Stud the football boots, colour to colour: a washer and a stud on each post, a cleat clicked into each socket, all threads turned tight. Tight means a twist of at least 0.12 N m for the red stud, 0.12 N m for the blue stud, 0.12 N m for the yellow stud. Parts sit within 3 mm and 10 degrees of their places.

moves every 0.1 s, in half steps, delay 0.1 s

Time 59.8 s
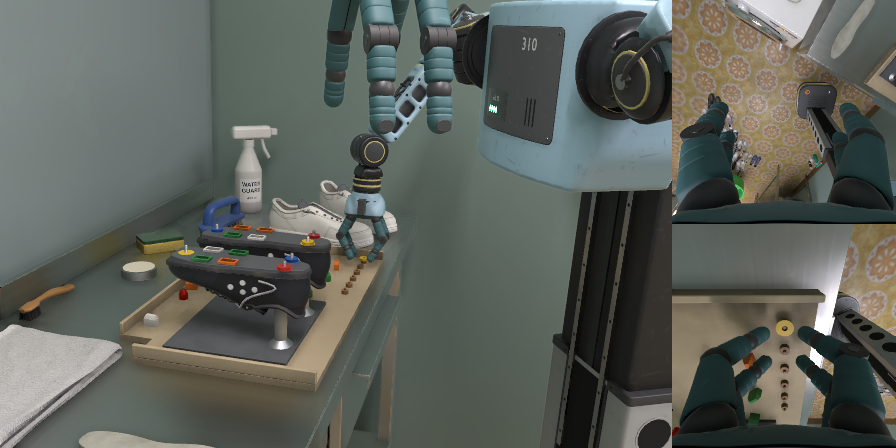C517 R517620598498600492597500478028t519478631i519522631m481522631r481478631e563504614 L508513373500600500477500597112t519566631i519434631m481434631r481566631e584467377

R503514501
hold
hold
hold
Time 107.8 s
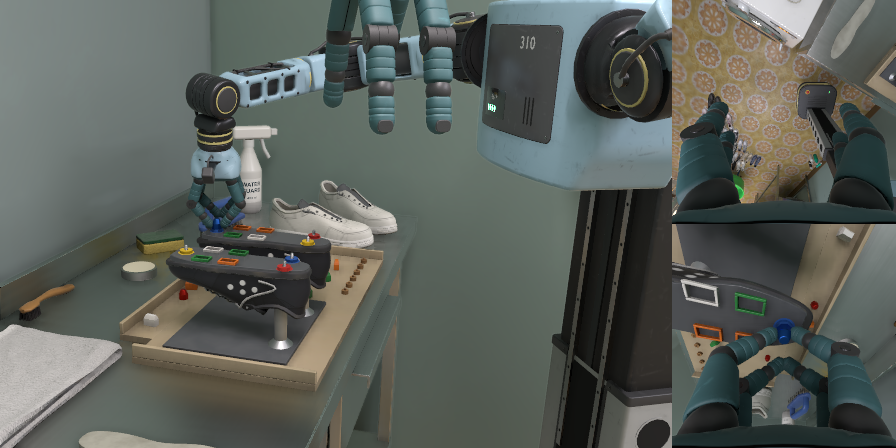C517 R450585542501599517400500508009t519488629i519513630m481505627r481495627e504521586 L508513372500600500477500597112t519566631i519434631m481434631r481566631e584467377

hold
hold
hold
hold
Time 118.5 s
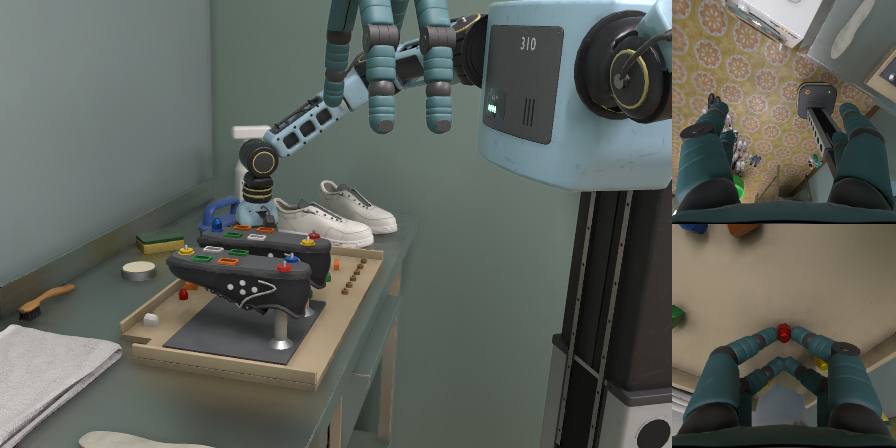C517 R460622592496600508409500458011t518487630i519514631m481506627r481495627e523524603 L508513373500600500477500597112t519566631i519434631m481434631r481566631e584467377

R503476498t500510496i500481491m500490495r500510495
R508462487500492500500i500482492m500491496r500508496
R513448472500480500500t500510496i500483492m500492496
R521432452500458500500t500509496r500508496
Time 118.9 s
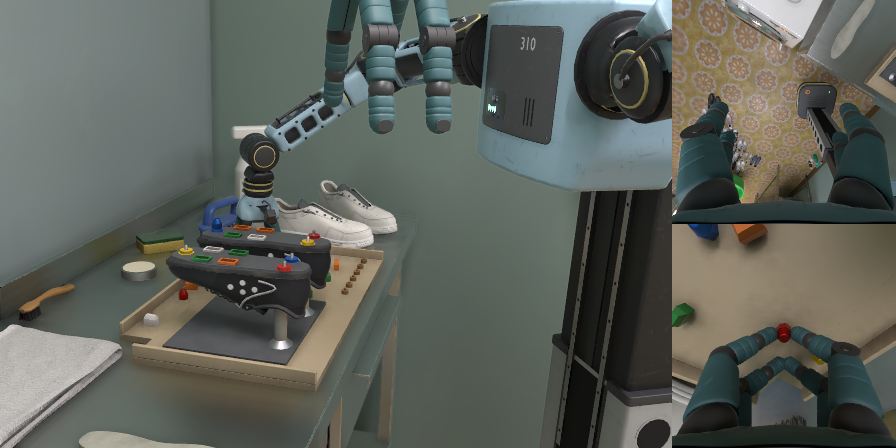C517 R461617590496600508411500454011t518486630i519514631m481506628r481494628e525521605 L508513373500600500477500597112t519566631i519434631m481434631r481566631e584467377

R529422432500436500500i500484492m500493496r500507496
R534418419500420500500i500484493
R537418412500410500500t500511496i500483493m500491496r500509496
R539420411502404499500t500513495i500480491m500489494r500512494
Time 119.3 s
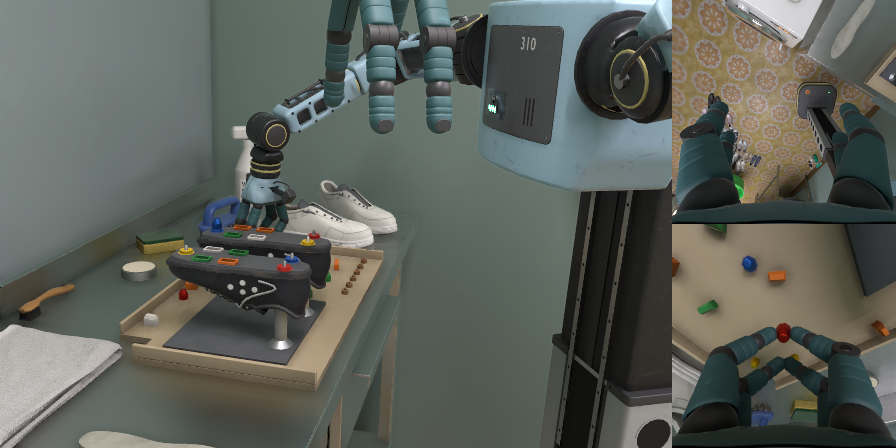C517 R465604578493600506437500422011t518486630i519514630m481506627r481494627e530516608 L508513373500600500477500597112t519566631i519434631m481434631r481566631e584467377

R540422410502400499500i500479489m500487493r500513493
R542426406499400498500i500479490m500488494
R546430404499400498500t500512495i500480490r500511494
R549434401499402498500
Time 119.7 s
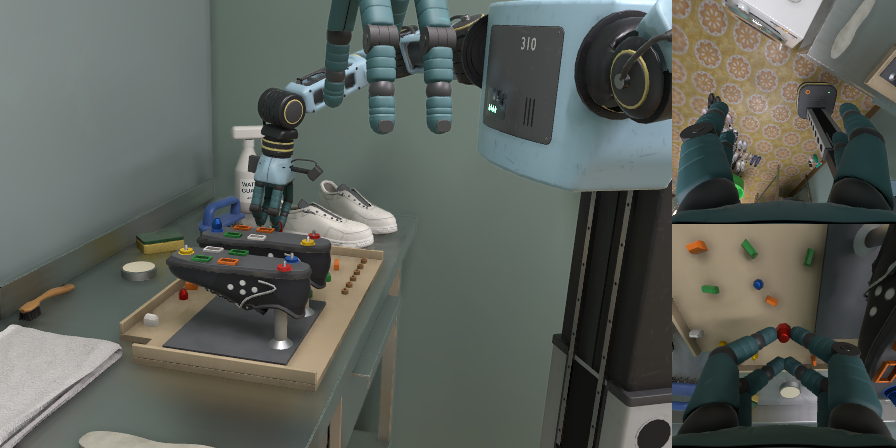C517 R472591563491600501489500401011t518486630i519514630m481506627r481495627e533514609 L508513373500600500477500597112t519566631i519434631m481434631r481566631e584467377

R552440399500402500500m500489494
R556448397499406498500
R559458395499410498500
R558474400501422497500
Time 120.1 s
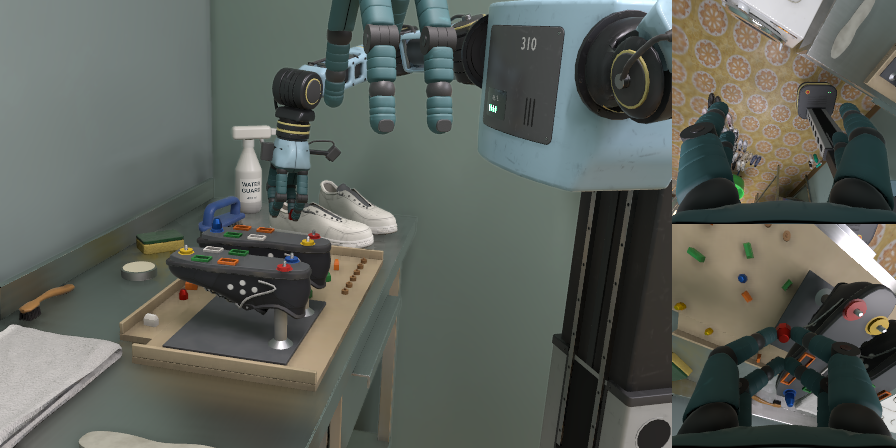C517 R480582545491600497542500409011t518486630i519514630m481506627r481495627e530514608 L508513373500600500477500597112t519566631i519434631m481434631r481566631e584467377

R553486411500436500500i500481491m500490495r500510495e454510475
R542498430500458500500e460510476
R531504450499476498500
R521506471499490498500
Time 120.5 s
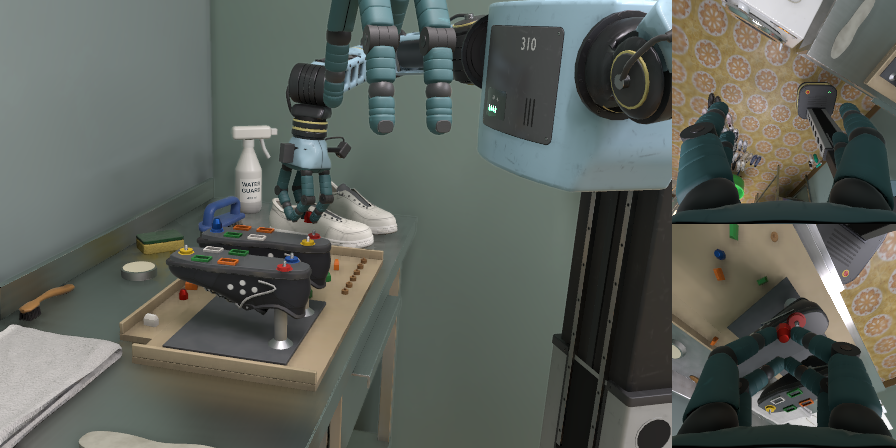C517 R487581532493600495567501425011t518486630i519514630m481506627r481494628e523516604 L508513372500600500477500597112t519566631i519434631m481434631r481566631e584467377

R511504488
hold
hold
hold
hold
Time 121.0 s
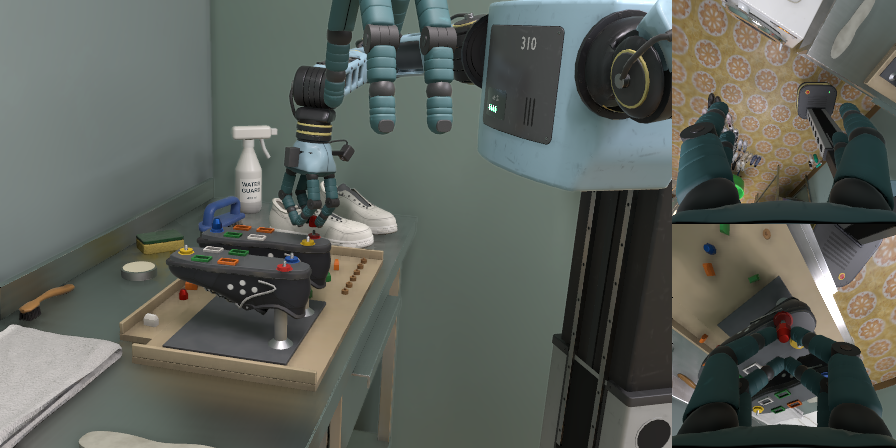C517 R489581530494600494568500426011t518486630i519514630m481506627r481494628e522517603 L508513373500600500477500597112t519566631i519434631m481434631r481566631e584467377

hold
R502500503
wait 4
R503504501
R503508501
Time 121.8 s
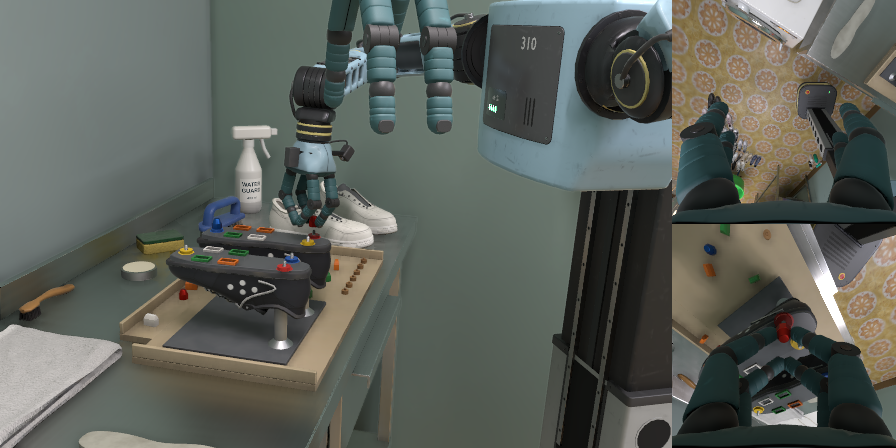C517 R489581531494600494568500426011t518486630i519514630m481506627r481494628e522517604 L508513373500600500477500597112t519566631i519434631m481434631r481566631e584467377

R504512502
R504512502
R504510502
R503510501
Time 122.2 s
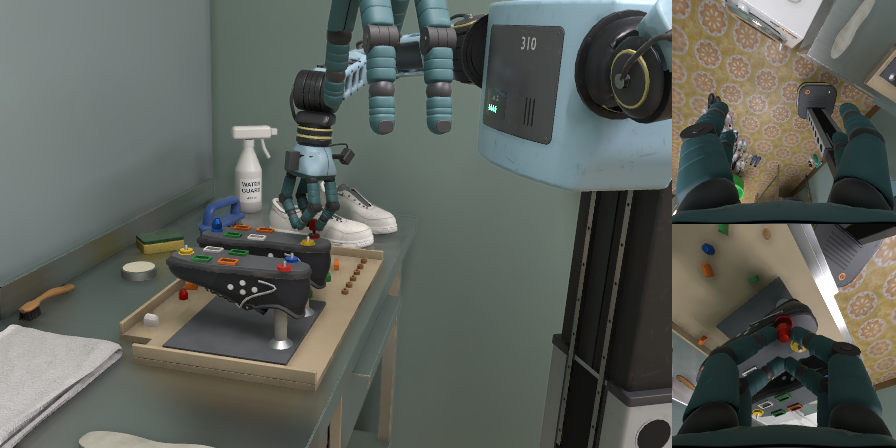C517 R489583531494600494568500426011t518486630i519514630m481506627r481494628e522517604 L508513373500600500477500597112t519566631i519434631m481434631r481566631e584467377

R503510501
R501508502
hold
R503502501
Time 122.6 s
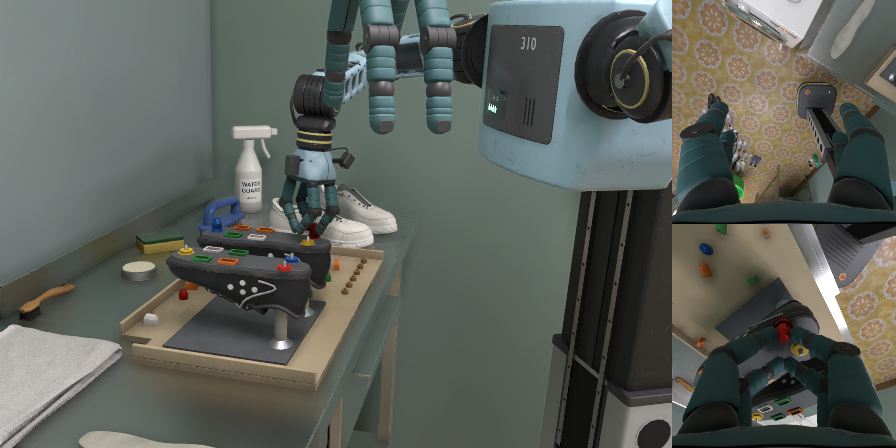C517 R489585531494600494568500426011t518486630i519514630m481506627r481494628e522517603 L508513373500600500477500597112t519566631i519434631m481434631r481566631e584467377

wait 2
Rt500514494i501477488m500486492r500514492
R501502502498506501500t500521489i501467479m500476484r500524484
R499502506498542501500t500522489i501466478m500475483r500525483
R495502511500586500500t500523488i501465477m500474482r500526482
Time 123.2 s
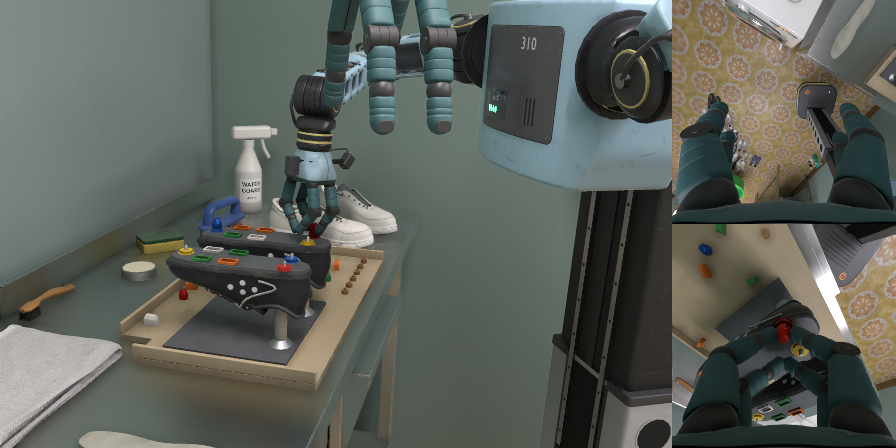C517 R489585531493600495563500422010t518487630i519513630m481505627r481495627e523518604 L508513372500600500477500597112t519566631i519434631m481434631r481566631e584467377

R494502516500618500500i501465477
R496502519500634500500
R500502522498638501500
R505502521500640500500
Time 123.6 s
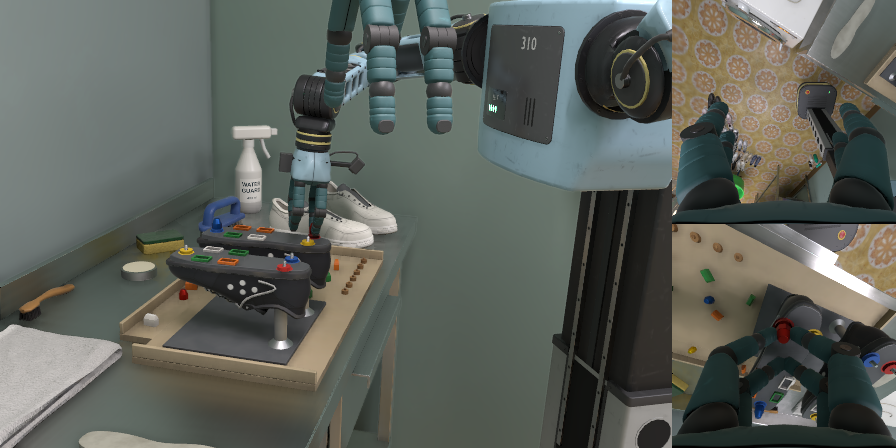C517 R488585534491600500497500400010t518487630i519513630m481505627r481495627e522518603 L508513372500600500477500597112t519566631i519434631m481434631r481566631e584467377

R509502520500638500500
R511502519500638500500
R514502517501638502500e496500498
R517502515501640502500e496498498
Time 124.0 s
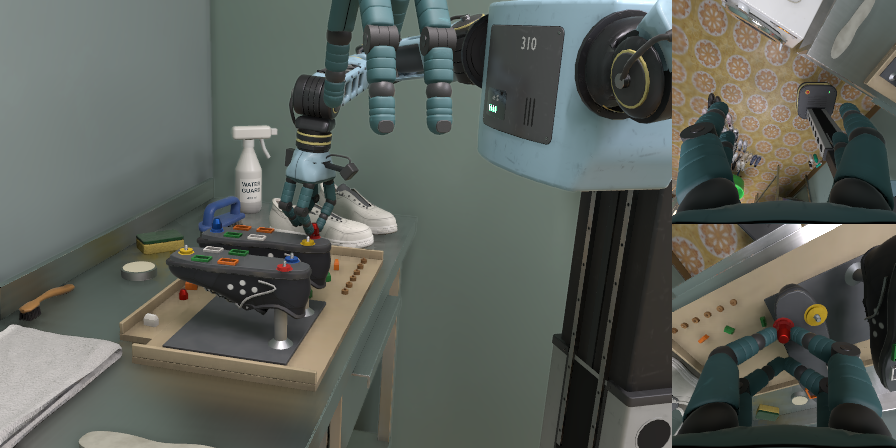C517 R489585537494600506427500432010t518487630i519513630m481505627r481495627e522519603 L508513372500600500477500597112t519566631i519434631m481434631r481566631e584467377

R520502511500640500500
R522502507500640500500
R522502504500638500500
R522502500500638500500
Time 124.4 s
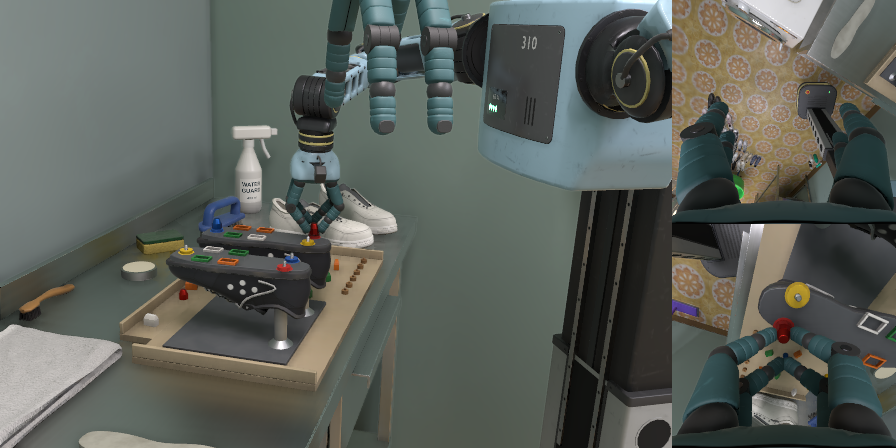C517 R492585538500600508400500505010t518487630i519513630m481505627r481495627e522519603 L508513372500600500477500597112t519566631i519434631m481434631r481566631e584467377

R521502495500638500500
R519502492500640500500
R517502489500640500500
R515502487499640498500
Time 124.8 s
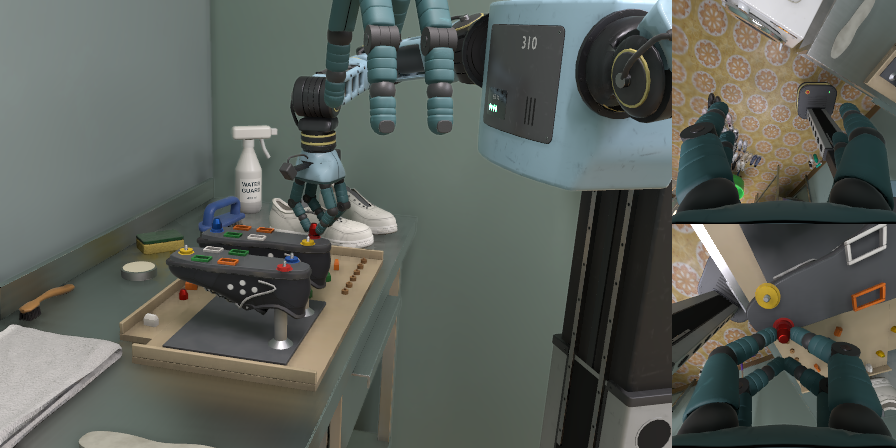C517 R495585537506600506434500575010t518487630i519513630m481505627r481495627e523520603 L508513372500600500477500597112t519566631i519434631m481434631r481566631e584467377

R512502485499638498500e499498498
R509502484499632498500
R507502488500594500500
R504502495502552499500
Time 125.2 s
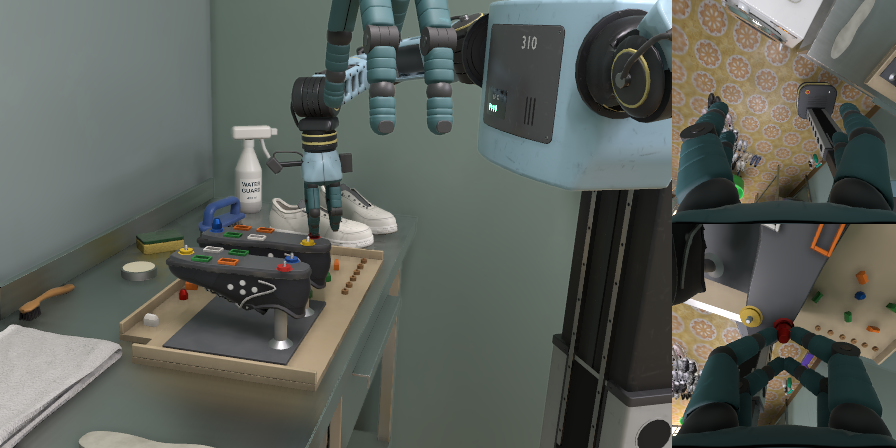C517 R496585534508600500500500600010t518487630i519513630m481505627r481495627e523519604 L508514372500600500477500597112t519566631i519434631m481434631r481566631e584467377

hold
hold
hold
hold
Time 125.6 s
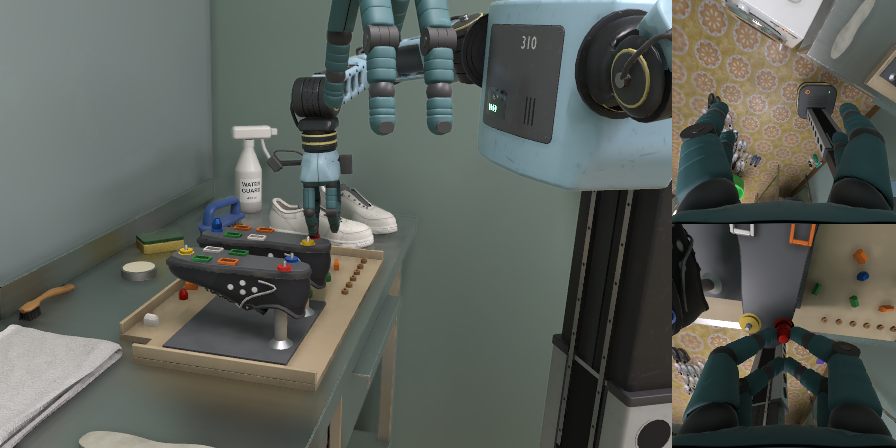C517 R496585534508600500509499600010t518487630i519513630m481505627r481495627e523520603 L508513372500600500477500597112t519566631i519434631m481434631r481566631e584467377

R503502501t500512495i501481491m500486492r500514492
R502502499499492498500t500501500i500501500m500499500r500499500
R501500504499454498500t500498500i500502500m500502500r500498500
R501500512499412498500t500498500m500502500
R498500518499380498500
R495500518502364499500
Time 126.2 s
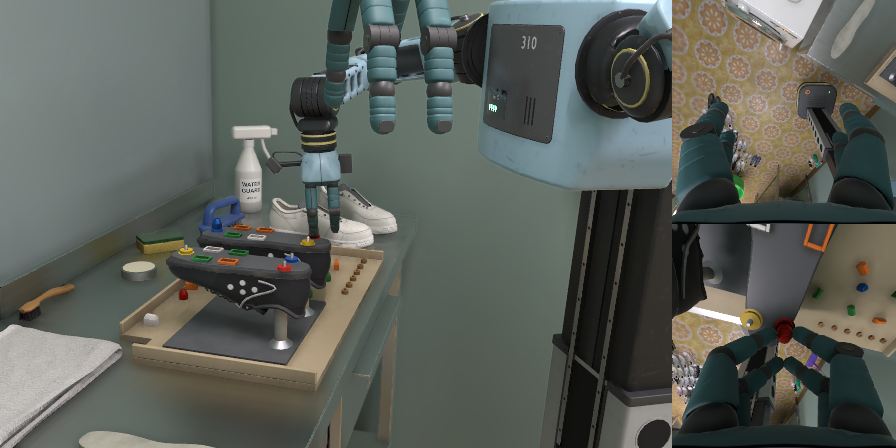C517 R496585535509600502479500598016t518484630i519516630m481507628r481492628e522520603 L508513373500600500477500597112t519566631i519434631m481434631r481566631e584467377

R491498516502360499500
R488496515503360498500
R485496510502360499500e492494496
R484498508502360499500
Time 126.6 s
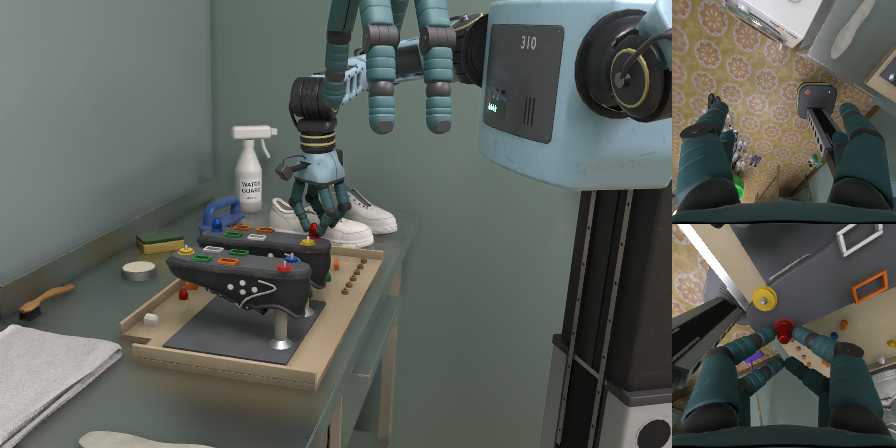C517 R494585538505599509415500553016t518484630i519516630m481508628r481493628e521520602 L508513373500600500477500597112t519566631i519434631m481434631r481566631e584467377

R482498502503358501500
R483498500503358501500
R483498497503358501500
R484498494503360501500
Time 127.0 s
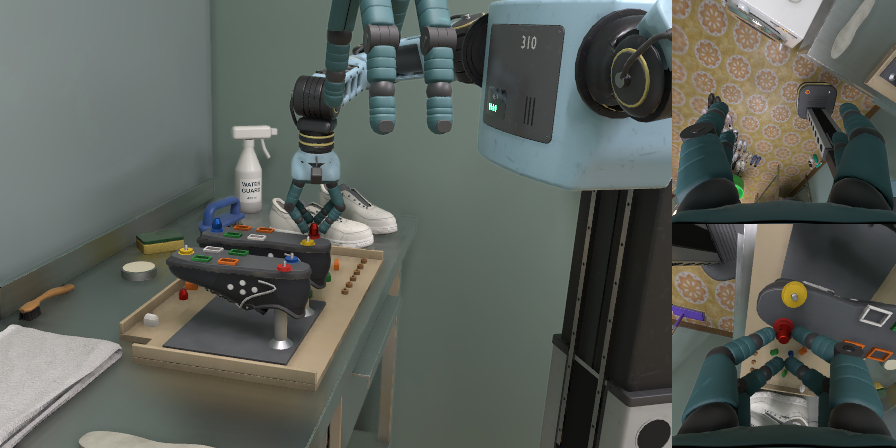C517 R491585538497599511403500474016t518484630i519516630m481508628r481493628e521519602 L508513372500600500477500597112t519566631i519434631m481434631r481566631e584467377

R486498490502360503500
R488496486502360503500
R492496484502360503500
R496496483501358502500
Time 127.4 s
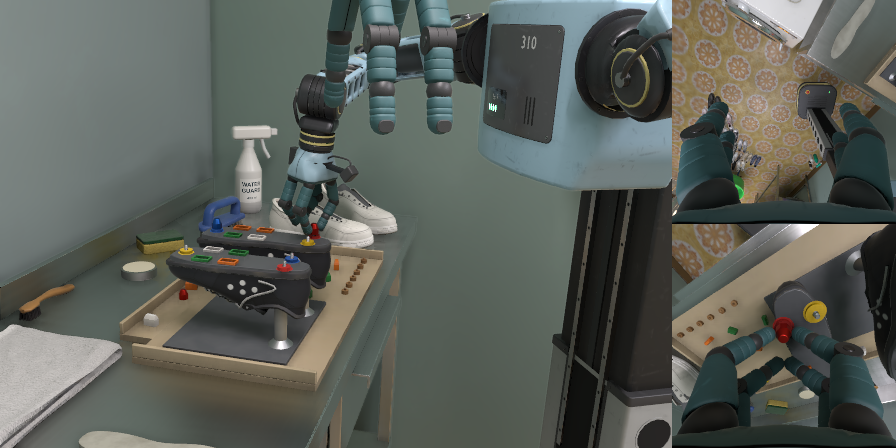C517 R488584536488599506452500412016t518484630i519516630m481508628r481493628e522519603 L508513373500600500477500597112t519566631i519434631m481434631r481566631e584467377

R500498483501358502500
R502498482499358503500
R508498483499360503500t500501500
R512498485499360503500e507484507
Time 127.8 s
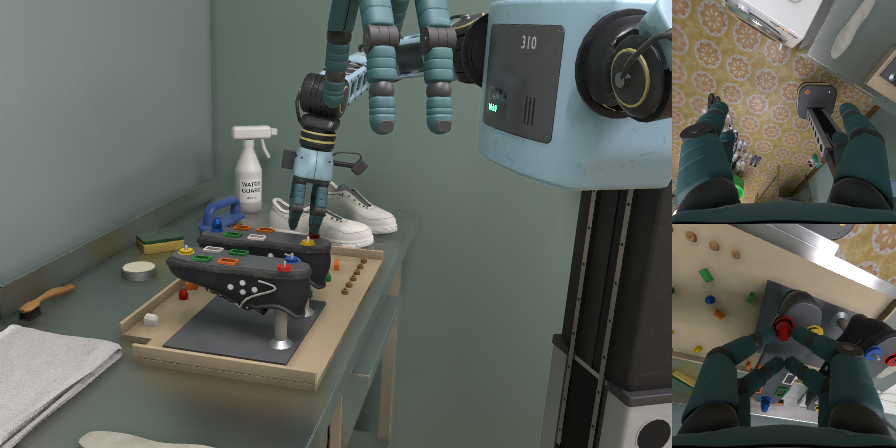C517 R488584532487599496532500405016t518484630i519516630m481508628r481493628e525517605 L508513372500600500477500597112t519566631i519434631m481434631r481566631e584467377

R515498487499360503500e506486505
R517496489498358501500
R519496492498358501500
R519498497497360499500
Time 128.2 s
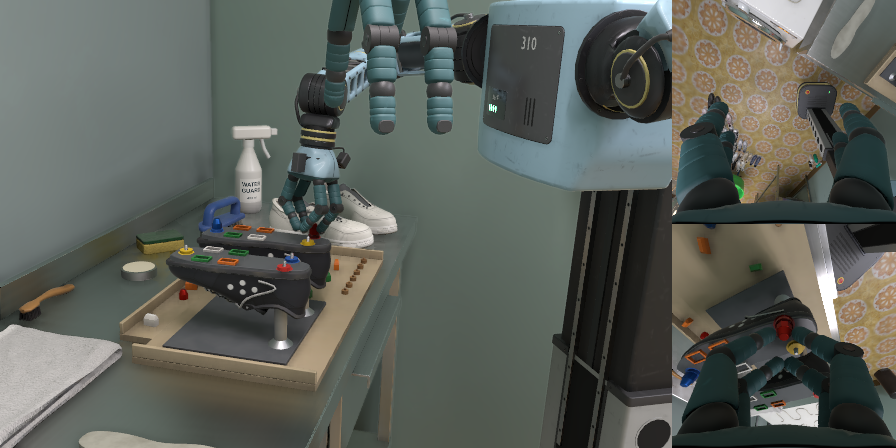C517 R490584530494599487591500458015t518484630i519516630m481508628r481493628e526516606 L508513372500600500477500597112t519566631i519434631m481434631r481566631e584467377

R520498501497360499500
R519498504497360499500t500501500
R520498508497358499500
R518498509497366499500
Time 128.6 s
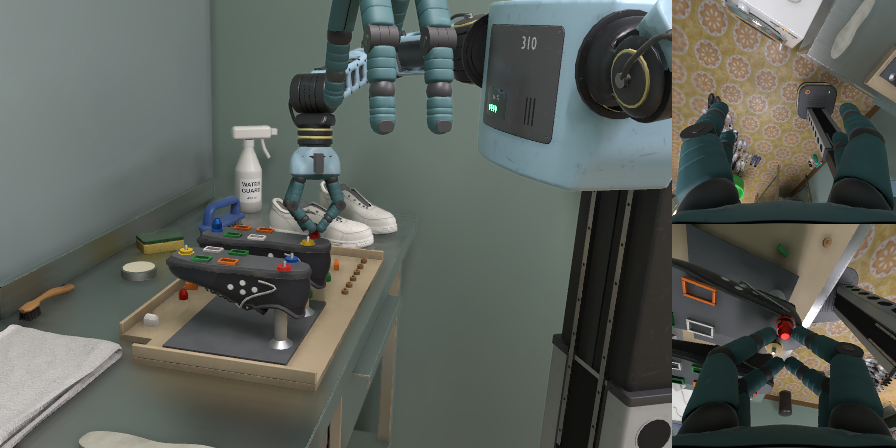C517 R493583530506599485593500536015t518485630i519516630m481508628r481493628e524516605 L508513372500600500477500597112t519566631i519434631m481434631r481566631e584467377

R513498508497404499500
R506498505499446498500
R504500502500480500500
hold
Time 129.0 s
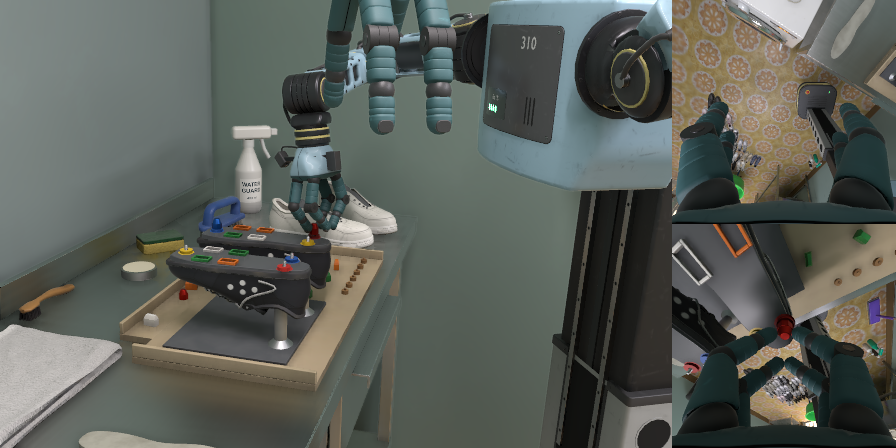C517 R495583531514598489563500578014t518485630i519516630m481508628r481493628e523517604 L508513373500600500477500597112t519566631i519434631m481434631r481566631e584467377

R503500501i500498499
hold
R501498502t500502501i500502501m500504503r500496503
hold
R501498502t500503501m500503503
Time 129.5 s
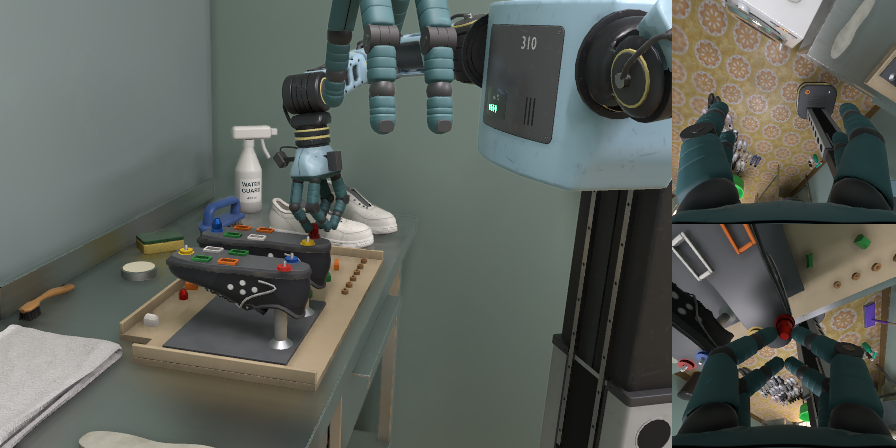C517 R495583531513599489562500578014t518486630i519516630m481509629r481491629e523517604 L508513373500600500477500597112t519566631i519434631m481434631r481566631e584467377

Rt500503499i500493498m500496499r500504499
Rt500503498m500495498r500505498
R502502503t500505498i500491498m500493498r500507498
R500504500500524500500
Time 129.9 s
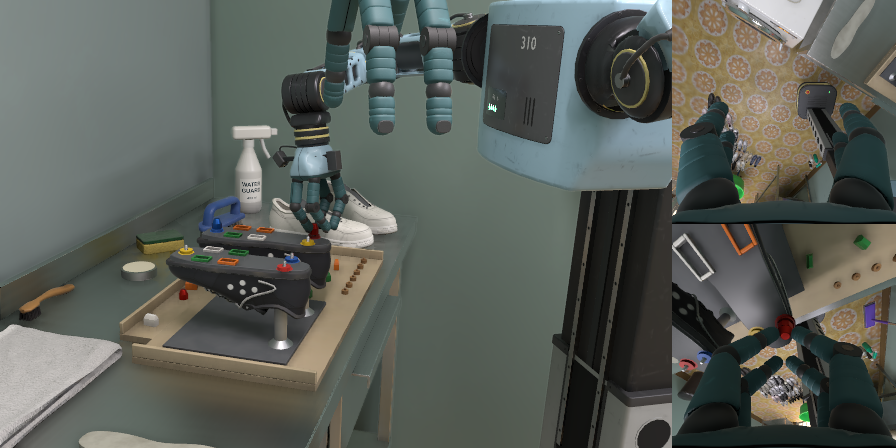C517 R495583531513599489562500578010t518488630i519515630m481508629r481493629e523517604 L508513372500600500477500597112t519566631i519434631m481434631r481566631e584467377

R494504495500568500500
R490504492500608500500
R486502493500632500500
R483502497497640499500
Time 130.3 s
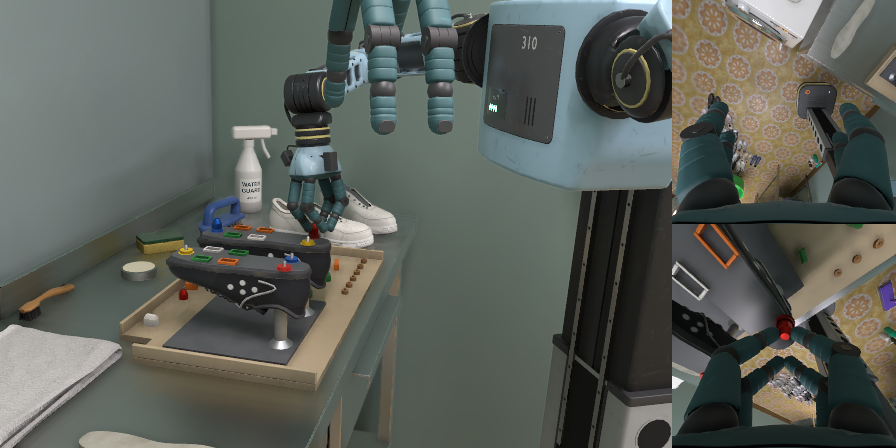C517 R494583530508599486587500549010t518488630i519514631m481507630r481494629e525516605 L508513372500600500477500597112t519566631i519434631m481434631r481566631e584467377

R483504500497642499500
R483504504498642501500
R484504508498644501500
R485502510498644501500e497496499
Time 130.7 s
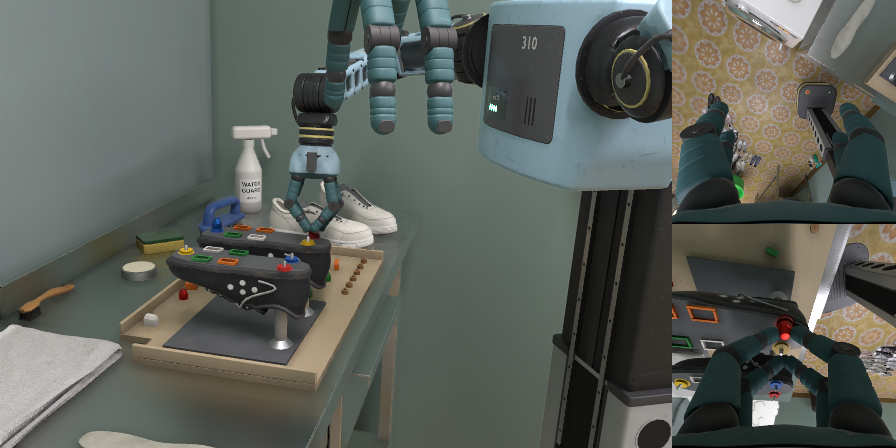C517 R490583530495599484595500470009t518488630i519514631m481507630r481494629e527516606 L508513372500600500477500597112t519566631i519434631m481434631r481566631e584467377

R487504513498644501500
R491504516498644501500
R495504518498644501500
R498504518498644501500
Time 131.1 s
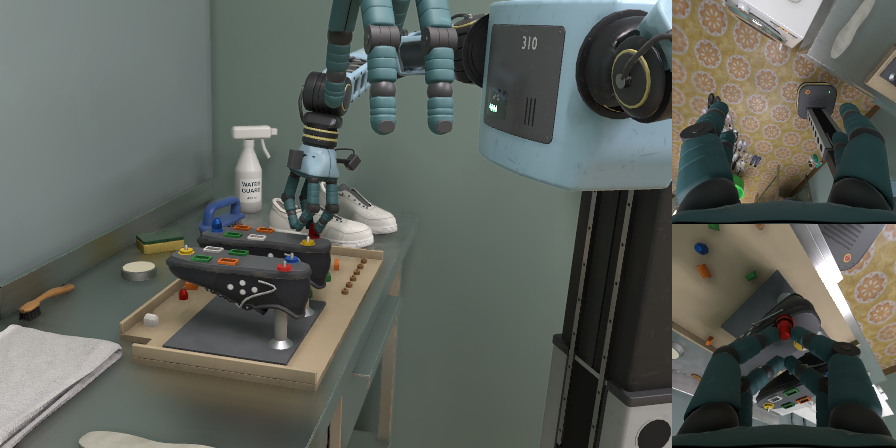C517 R488583532484599493543500410009t518488630i519514631m481507630r481494629e526516606 L508513373500600500477500597112t519566631i519434631m481434631r481566631e584467377

R501504519500644500500
R505504518500644500500
R508504519500644500500
R511504517501644502500e474508484
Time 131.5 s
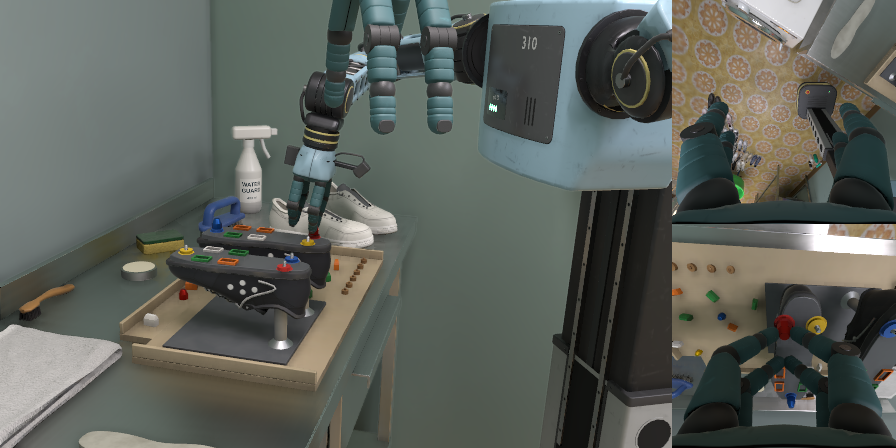C517 R488583536485599506463500407009t518488630i519514630m481507630r481494629e522519603 L508513373500600500477500597112t519566631i519434631m481434631r481566631e584467377

R515504514501644502500e477508484
R517504510501644502500
R519504506500644500500
R519504504500644500500
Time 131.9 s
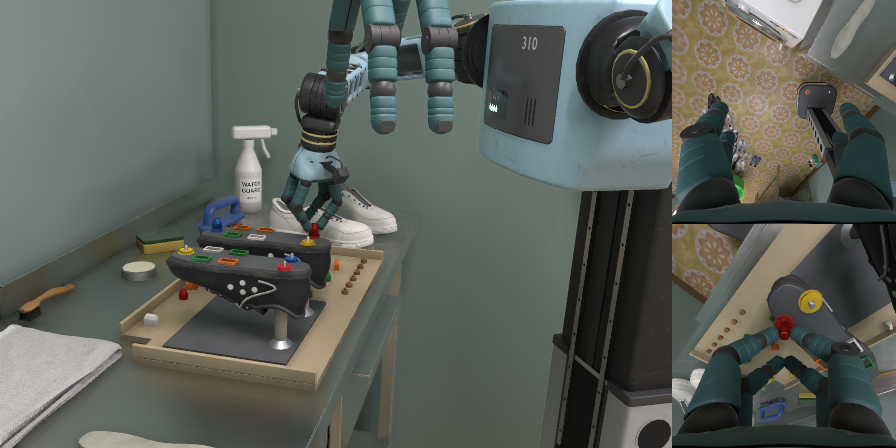C517 R491583538494599516407500464009t518488630i519514630m481507630r481494629e519520601 L508513372500600500477500597112t519566631i519434631m481434631r481566631e584467377

R520504501500644500500
R519504497503644501500
R519504492502644499500
R517504489502644499500
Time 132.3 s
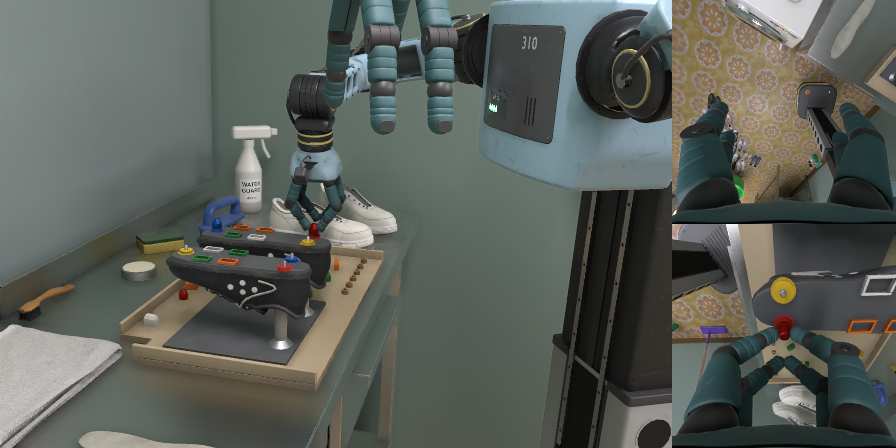C517 R494584538507599515410500544009t518488630i519514630m481507630r481494629e518521600 L508513372500600500477500597112t519566631i519434631m481434631r481566631e584467377

R513504487500644500500e506494505
R509504484502644499500
R506504484500644500500
R503504486499620498500
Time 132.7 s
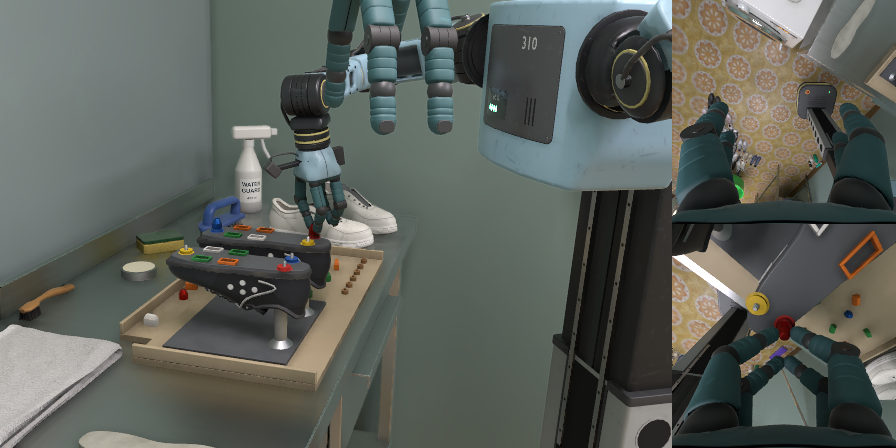C517 R496584535516599505471500596009t518488630i519514631m481507630r481494629e520521601 L508513372500600500477500597112t519566631i519434631m481434631r481566631e584467377

R502504492499576498500
hold
hold
hold
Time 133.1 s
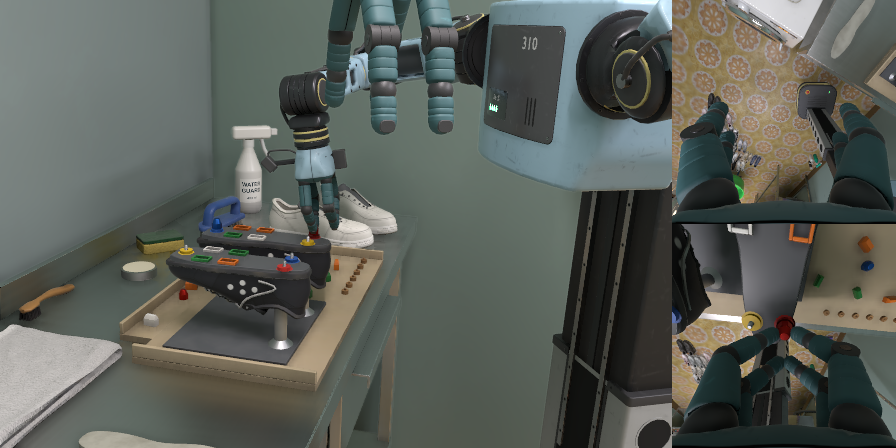C517 R496584533517599497513500599009t518488630i519514631m481507630r481494629e521520602 L508513372500600500477500597112t519566631i519434631m481434631r481566631e584467377

hold
R503502501t501503499i499495498m500498499r500503499
R502502503500492500500t500501500i500498500m500499500r500501500
R503502508500454500500t500499500i500501500m500501500r500499500
R502502513500410500500t500497500i500503500m500503500r500497500
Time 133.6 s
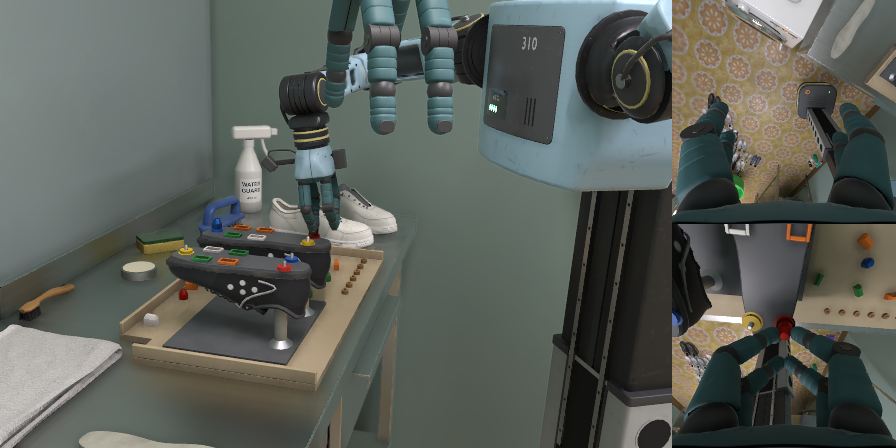C517 R496583533517599498511500599010t518488631i519515631m481507630r481493630e521520602 L508513372500600500477500597112t519566631i519434631m481434631r481566631e584467377

R500502517500378500500t500495500i500505500m500505500r500495500
R495500518500364500500t500496500i500504500
R492500517500360500500
R490498514501358502500i500499500m500505500r500495500
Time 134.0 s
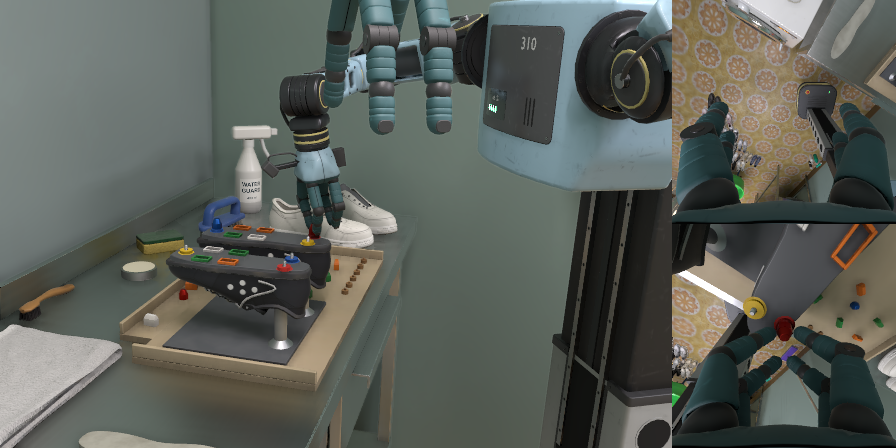C517 R495584536514599509447500585019t518483631i519519631m481511630r481489630e519522601 L508513373500600500477500597112t519566631i519434631m481434631r481566631e584467377

R488498511503358501500m500505501r500495501e489494495
R485498510503358501500m500505501r500495501
R483498507502358499500
R482500502500358500500t500499501
